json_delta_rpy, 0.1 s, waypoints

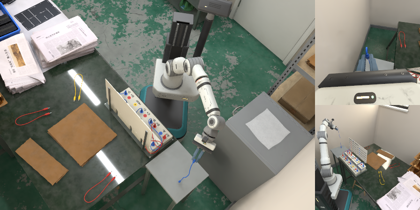R 775 123 389, 64 -30 -70, -42 -91 0, 11. Base. Camera 1343 -179 1888, -50 4 -87, -9 99 10

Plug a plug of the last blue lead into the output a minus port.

{"arm": {"position": {"x": 21.2, "y": 7.5, "z": 1.9}, "rotation": {"roll": -0.1, "pitch": -0.2, "yaw": 0.8}, "grip": 0.00}}
